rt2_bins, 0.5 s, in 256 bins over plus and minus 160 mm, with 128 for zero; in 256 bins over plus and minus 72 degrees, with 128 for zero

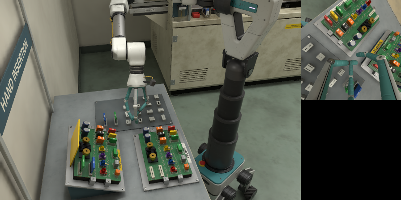R 494 -160 85, 27 29 -92, 93 -32 18, 35, tips 0 19 187, 23 13 199, -23 13 200. Base. Camera 1062 547 892, -53 -58 -61, -74 68 -1

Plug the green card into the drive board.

0 132 113 127 132 146 80 204 128 128 128 128 128 128 128 128 128 128 128 128
